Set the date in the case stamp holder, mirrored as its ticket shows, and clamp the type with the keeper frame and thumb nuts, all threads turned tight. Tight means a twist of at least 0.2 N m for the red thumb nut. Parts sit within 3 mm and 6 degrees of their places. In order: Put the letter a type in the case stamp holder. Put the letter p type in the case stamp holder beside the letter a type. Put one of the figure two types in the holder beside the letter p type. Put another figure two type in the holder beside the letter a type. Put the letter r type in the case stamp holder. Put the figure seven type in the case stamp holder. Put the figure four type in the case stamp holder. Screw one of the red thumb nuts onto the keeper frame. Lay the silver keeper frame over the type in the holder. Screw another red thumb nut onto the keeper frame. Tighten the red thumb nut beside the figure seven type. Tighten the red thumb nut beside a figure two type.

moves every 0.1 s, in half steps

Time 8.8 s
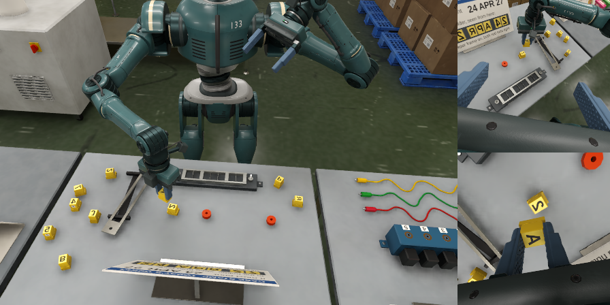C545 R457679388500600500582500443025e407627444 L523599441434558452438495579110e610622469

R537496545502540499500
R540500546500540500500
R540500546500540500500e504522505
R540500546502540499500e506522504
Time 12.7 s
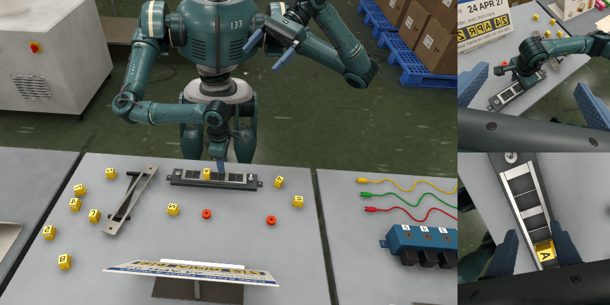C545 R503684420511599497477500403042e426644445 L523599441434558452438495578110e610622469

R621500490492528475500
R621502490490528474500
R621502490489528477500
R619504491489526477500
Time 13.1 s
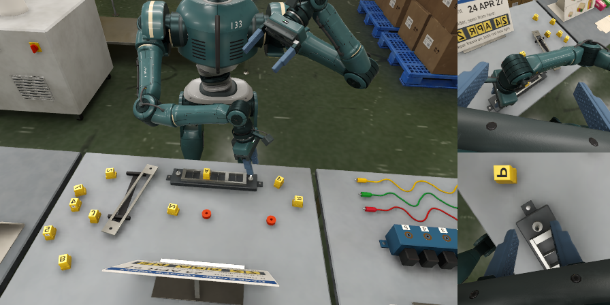C545 R528684418526596488458500409042e442646446 L523599441434558452438495578110e610622469

R611516492487526477500
R596530492487524479500
R567536495490518485500
R535530497494512490500
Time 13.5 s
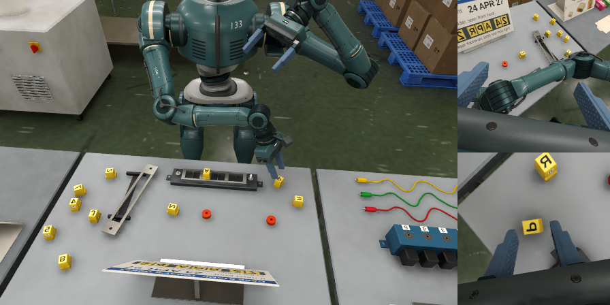C545 R547689417536590476444500417042e455649450 L523599441434558452438495578110e610622469

R513520499
hold
hold
hold
R499508498500502500500
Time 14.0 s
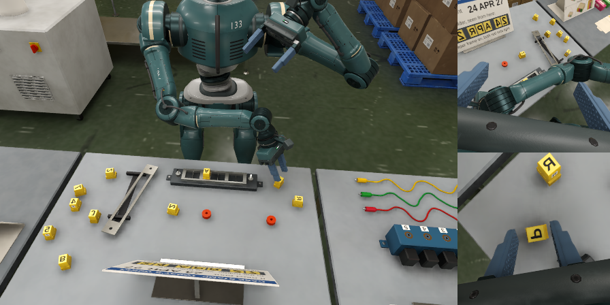C545 R549691417537589473442500418042e456650451 L523599441434558452438495579110e610622469

R501516497500504500500
R502528499
R500532500499502498500
R500530500
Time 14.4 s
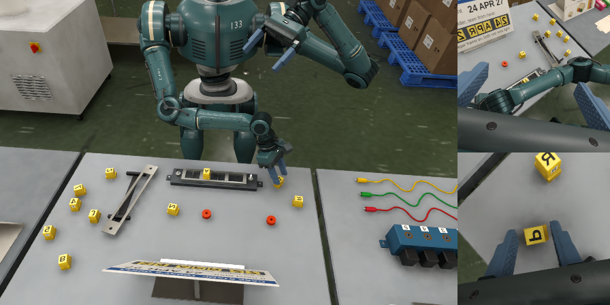C545 R549695416537589473441500419042e457652452 L523599441434558452438495578110e610622469

R500520500
R500510500
hold
hold
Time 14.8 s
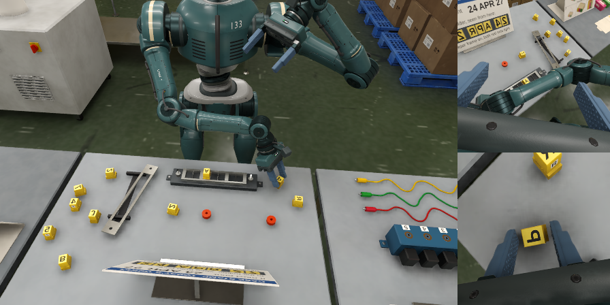C545 R549699416537589472440500420042e456653453 L523599441434558452438495578110e610622469

R500500500500500500460
R500500500500500500460
R500500500500500500461
hold
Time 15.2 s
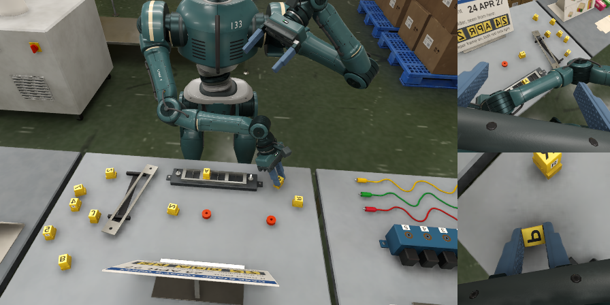C545 R549699416537589472440500420025e456653453 L523599441434558452438495578110e610622469

hold
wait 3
R500486500
R498470501
R492442501500492500500e491486488
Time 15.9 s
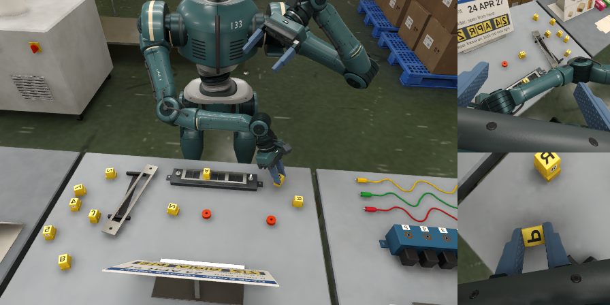C545 R549695416537589473441500419025e456652452 L523599441434558452438495579110e610622469

R479426502501486502500
R451426502501480502500
R427440505500476500500
R406462507500474500500
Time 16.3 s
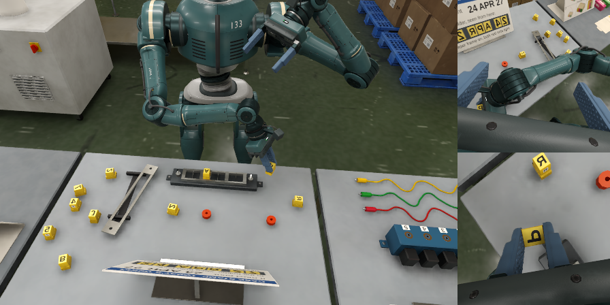C545 R538680417541589478454500411025e446649448 L523599441434558452438495579110e610622469

R396482509500472500500
R393496508501472502500
R393502508503474501500
R392502509503474501500
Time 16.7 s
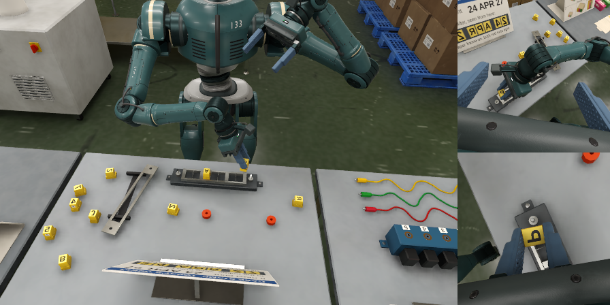C545 R516679419544589487471500404025e425649448 L523599441434558452438495579110e610622469

R394504510500474500500
R398508508500474500500
R410514508500476500500e425500532
R435520504502482499500
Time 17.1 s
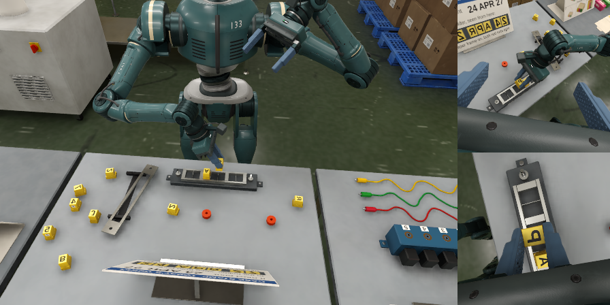C545 R496681420546589494489499401025e405648454 L523599441434558452438495579110e610622469

R464522501501488502500
R485514500
hold
hold
hold
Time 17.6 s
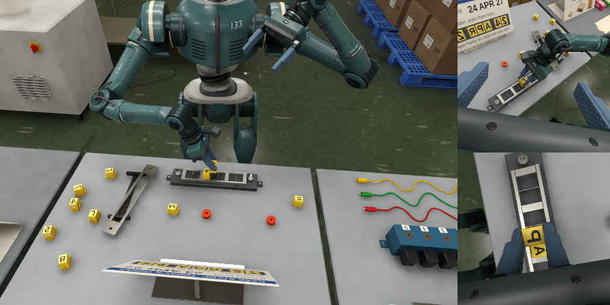C545 R493683420545589496492500400025e402648456 L523599441434558452438495578110e610622469

R503512501501500497500
R503522501501502497500
R502534499
R499538498
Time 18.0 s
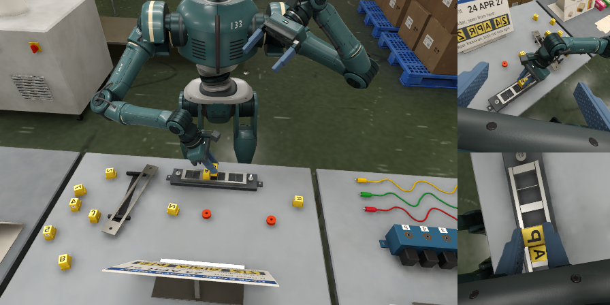C545 R493688420546589496491500400025e402650458 L523599441434558452438495578110e610622469

R500534500
R501524502
R500520500
R500516500500500500513
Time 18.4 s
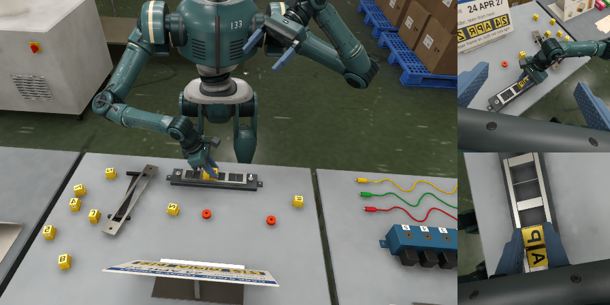C545 R493694420546589496491500400025e402652459 L523599441434558452438495578110e610622469

R500510500
hold
hold
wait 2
R500486500 L493510492500500500460
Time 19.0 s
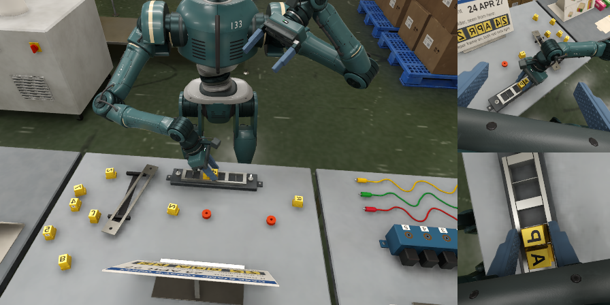C545 R493694420546589496491500400038e402653459 L523599441434558452438495578110e610622469

R497470499 L481524486501498497460
R489452500500504500500 L465548471504492494460
R476448499500508500504 L451566459506486493460
R447464502501520502500 L444576451507482491460
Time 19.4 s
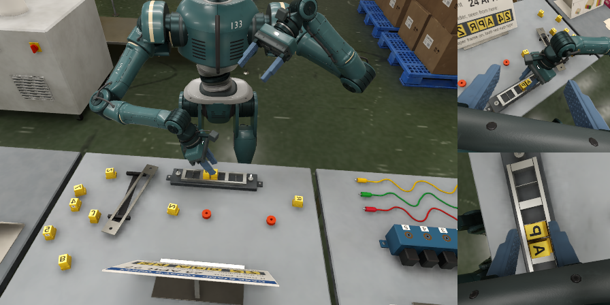C545 R491686420546589495489500401039e400650458 L517608436439562450434495575078e606625464

R419482502501532502500 L441582450507482491463
R403496506501538502500 L439584449507482491500
R405500505501538502500 L441584448507482491500
R406502503501538502500 L442582448509482490500
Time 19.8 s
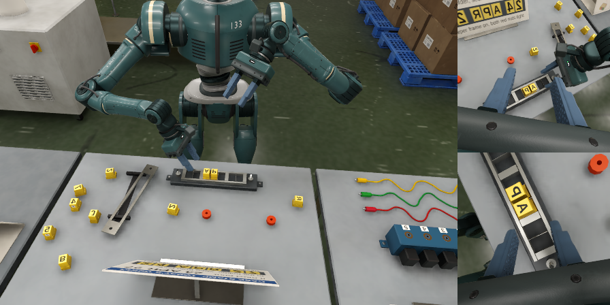C545 R473684421542589484464500407042e385646468 L504625425450568447425496566042e594630456

R405502504503538501500 L441582448510482492500
R403502504503538503500 L441584448510480492500
R403500504503538503500 L441586448510480492500
R406500503501538502500 L441582448510482492500
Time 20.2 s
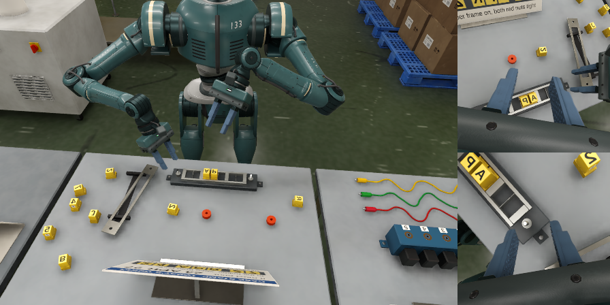C545 R452684422535590474440501420042e373640481 L492643415461575446417497555041e580636450

R406502503501538502500 L441582448508482493500
R403502504503540503500 L440584446510482492500
R405500504503538501500 L441584448510482494500
R405500504503538501500 L442584448510482494500
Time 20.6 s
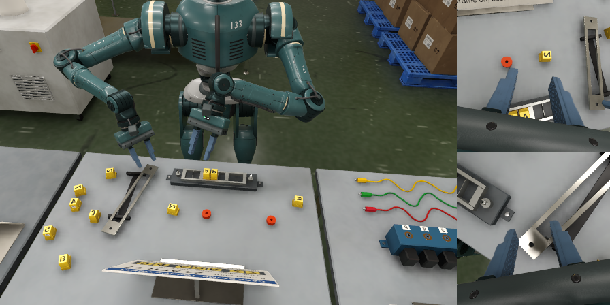C545 R433684423526591467420501439042e364630493 L480659404472580447410498545041e565640447

R403502504503540501500 L441584448510480494500
R405502504503540503500 L441582448510482494500
R406506503503538503500 L443584449511482496500
R413520503503536501500 L447586452511482496500
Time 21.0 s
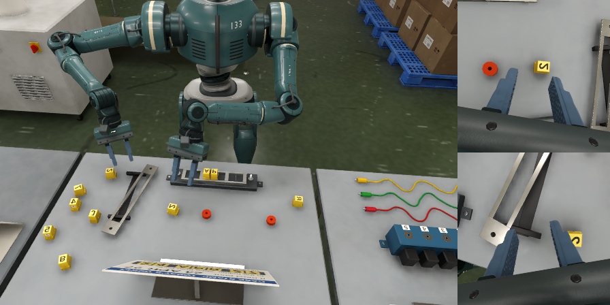C545 R413684423515592463407501464042e360619502 L468677394483585451405500533041e547642446

R423534503503534501500 L453582458509484496500e416488505
R448536504501526502500 L467562470507488497500e437484504
R473526502500516500500 L482540481504492500500e461484500
R490516502500508500500 L493520492503496501500
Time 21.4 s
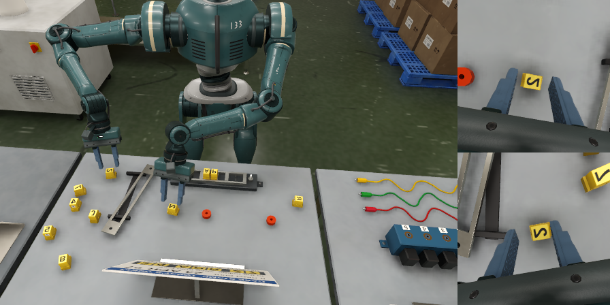C545 R401691424508592461402501482042e359616505 L460690387489588454403500524041e533640447

L499506496
hold
hold
R497514499 L499508503500498500500
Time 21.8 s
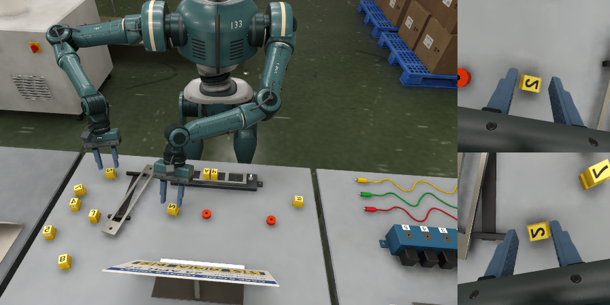C545 R401692424507592461401501484042e359616505 L460691387489588454403500523041e533640447

R495528498501500502500 L499518503
R495536498 L499530503
R499530498 L501536502
R500520500 L501532502
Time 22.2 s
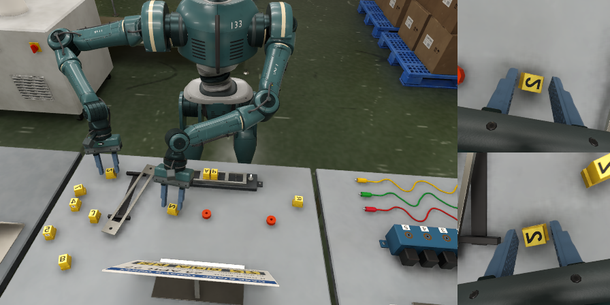C545 R400698423506592462401500484042e360619504 L460697388490588454403500523041e532642448

L500522500
L500512500
hold
hold
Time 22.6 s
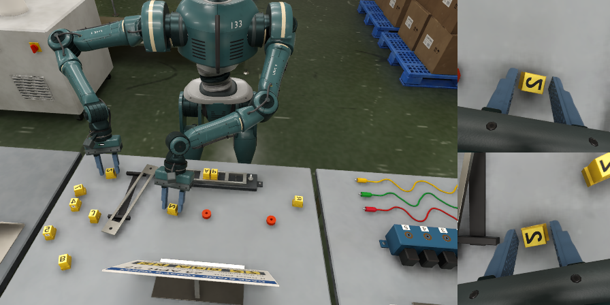C545 R400699423506592462401500484042e360620504 L460699388490588454403500523041e531643449

R500498500500500500460 L500500500501500502460
R500500500500500500460
R500500500500500500460
hold
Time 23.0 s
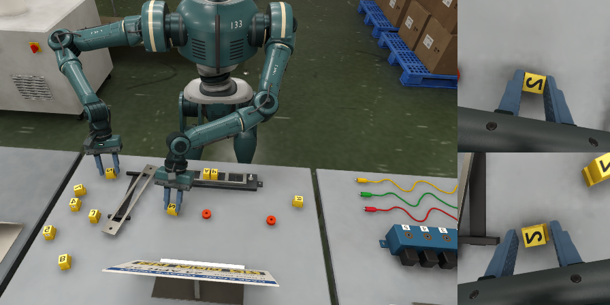C545 R400699423506592462401500484039e360620504 L460699388489588454403499523025e531643449

hold
R500500500500500500466
hold
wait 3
L500484500
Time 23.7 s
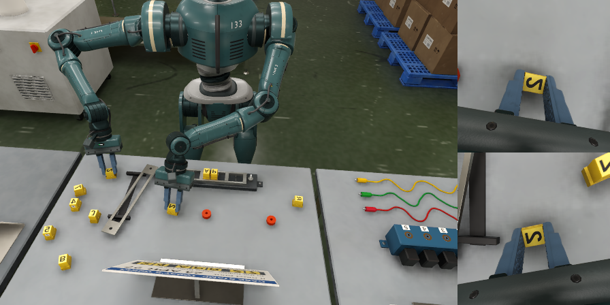C545 R400699423506592462401500484025e360620504 L460699388489588454403499522025e531643449

R500496500 L500468500500502500500
R500484500 L503450501500512500500
R502466499500498500500 L509440505499524498500
R509444501500488500500 L518440512500532500500
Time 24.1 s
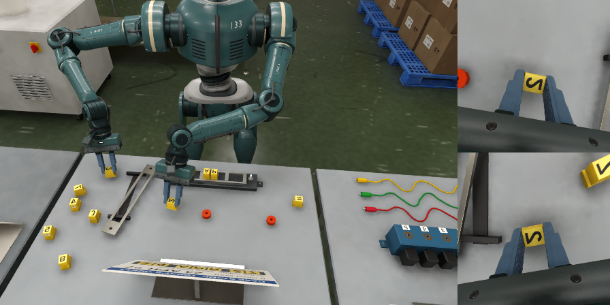C545 R400695423507592462401500483025e359618504 L461690388486588455405500530025e536640447

R519428499500474500500 L529446519500536500500
R538430498500464500500 L538458526500540500500
R558444499500460500500 L542468530500540500500
R573464499500460500500 L548482533502540499500
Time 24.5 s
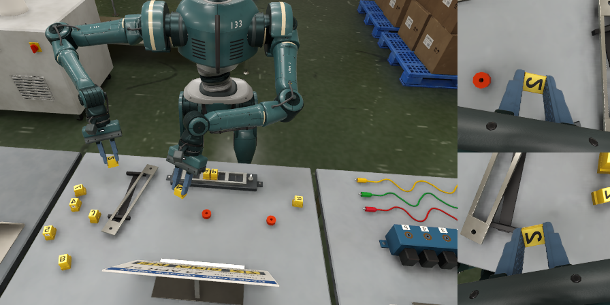C545 R407682423515592464408500462025e359615505 L468681393474588461417500555025e551638444

R579478499499460498500 L550490534502540499500
R583490497499460498500 L550496534500540500500
R585496496500458500500 L551500536500538500500
R585500498500458500500 L551500536500538500500
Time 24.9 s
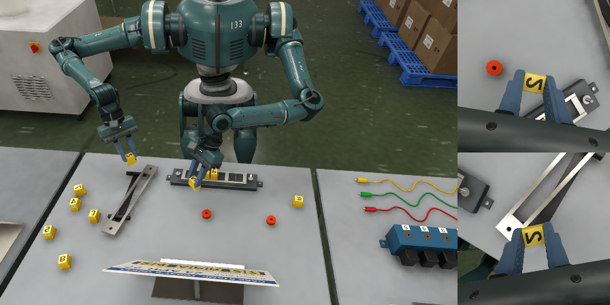C545 R424679423525592470423500436025e362625497 L478680400464588470435500576025e567638446

R584500499500460500500e526546447 L551500536502538499500
R584500499499460498500 L551500536502540499500
R583500497499460498500 L551500536500540500500
R584502499500460500500 L551500536500540500500
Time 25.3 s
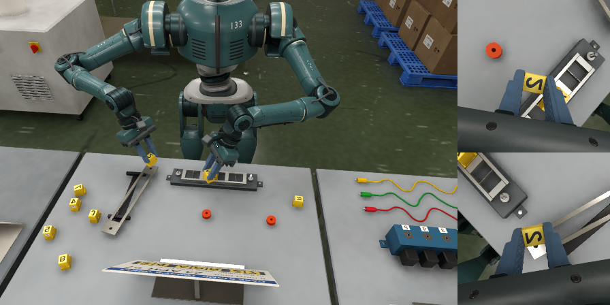C545 R442679423533592478444500417025e368635485 L489679408457588481459500591025e580638450

R585500498500460500500 L551502536500540500500
R585500498500460500500 L551502536500540500500
R583500497500460500500 L550504534500538500500
R579508499500460500500 L548510533500538500500
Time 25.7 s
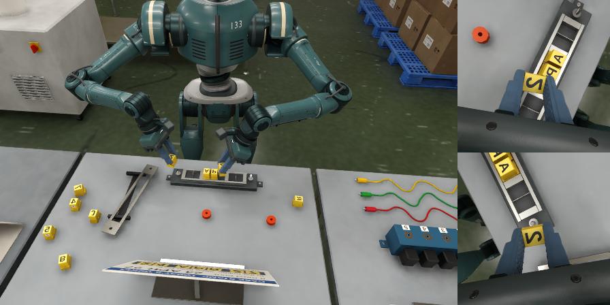C545 R457679422537592487467500405025e379642472 L498680414453588492483500599025e590637456

R573514499499464498500 L542516530500534500500
R551520499499472498500 L530518520500526500500
R528518500500482500500 L515516511499518498500
R511512500 L506510504
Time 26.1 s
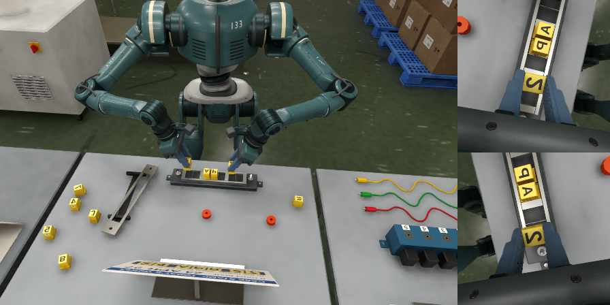C545 R471683422539592497492500400025e388646465 L506683420453588503506500600025e595637459

L501504502
hold
hold
hold
R497512499 L503512501502502499500
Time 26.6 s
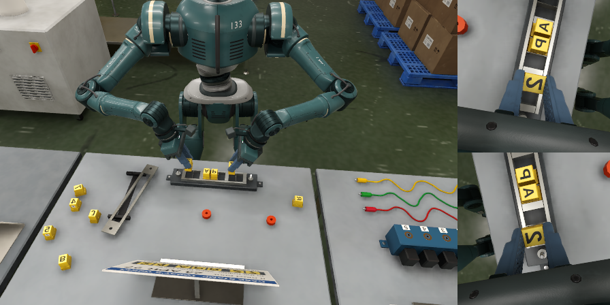C545 R471683422539592497492500400025e388646465 L506684420453588503507500600025e595637459

R497524499498502501500 L505524502
R497534499 L503534503
R499536498 L503538501
R500532500 L500534500
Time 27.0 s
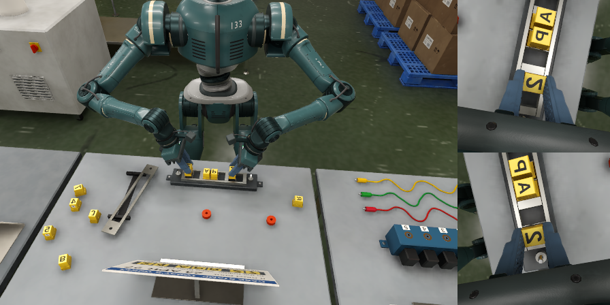C545 R471690422539592496491500400025e388648467 L507691421454588505508499600025e594640460

R500524500 L500526500
R500518500 L500518500
R500516500501500502513 L500516500500500500513
L500510500
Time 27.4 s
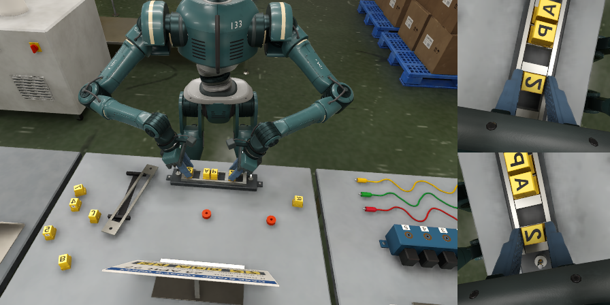C545 R471694422538592497491500400034e389649467 L507695421453588505508499600034e594642461

R500502500500500500500 L500504500
hold
R500500500
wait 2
R500486500 L500486500
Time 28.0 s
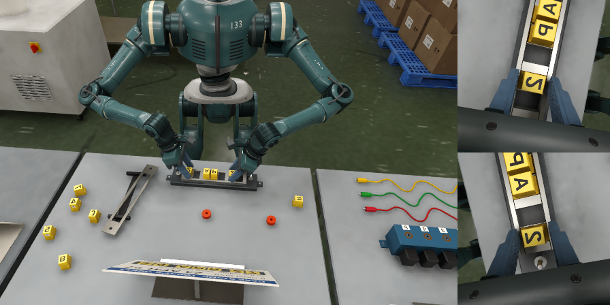C545 R471694422538592496491500400038e389650468 L507695421453588505508499600038e594642461

R498470501 L502468499
R488454498501504502500 L507452497498496501500
R474448495501508504504 L517448493500490500503
R442462489500518506500 L531462486500480500500
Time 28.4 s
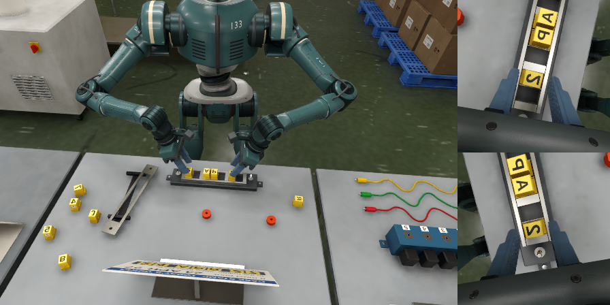C545 R469687422538593496490500401038e387646467 L508688420453588503506500600038e596638461

R412484484502530510500 L544482480500468500500
R394498482504536511500 L549496478502462499500
R391500481505536513500 L553498477501460497500
R391500481505536513500 L552500475499460498500
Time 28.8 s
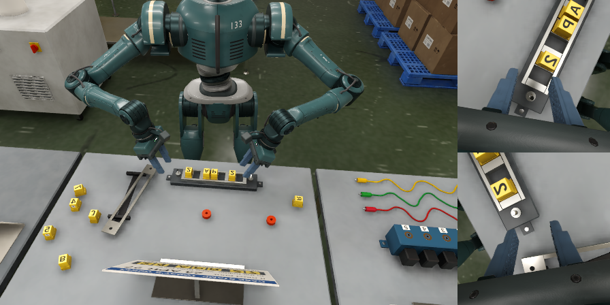C545 R448684418528595490466500406042e377640474 L518684415455589491480499598041e603636466

R395500479505536513500 L551502477500460500500
R393500480505536513500 L551500477502462499500
R393502480507536512500 L551500477501462497500
R393500480508536510500 L551500477501460497500
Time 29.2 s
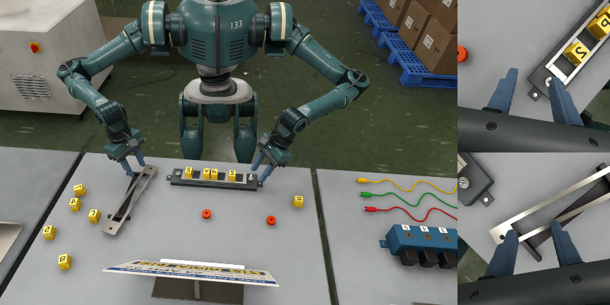C545 R426684414517598488443500418042e371635480 L529684411460589480453499588041e608635471

R393500480508536510500 L553502477500460500500
R393500480508536510500 L553500477500460500500
R396500481508536510500 L551500477501462497500
R393502480510536509500 L551500477501462497500
